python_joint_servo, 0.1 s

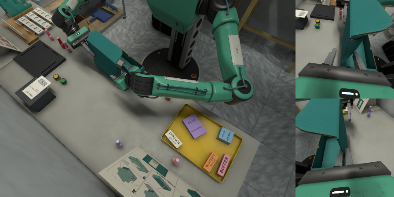R joints 64 46 -57 101 -64 64 -48, 592 -101 134, -2 85 -52, 100 2 0, 6. L joints 73 45 -68 98 122 -60 -52, 596 78 135, -6 -85 -53, -100 7 1, 52. Torso joints 463. Base. Camera 832 481 752, -33 -31 -89, -67 74 -1
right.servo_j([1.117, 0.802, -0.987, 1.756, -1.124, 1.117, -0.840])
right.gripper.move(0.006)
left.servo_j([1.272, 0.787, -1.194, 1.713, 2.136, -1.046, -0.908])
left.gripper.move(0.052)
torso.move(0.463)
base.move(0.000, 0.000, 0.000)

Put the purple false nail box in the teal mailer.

right.servo_j([1.118, 0.800, -0.987, 1.753, -1.122, 1.122, -0.841])
right.gripper.move(0.000)
left.servo_j([1.262, 0.878, -1.176, 1.749, 2.154, -1.040, -0.898])
left.gripper.move(0.068)
torso.move(0.462)
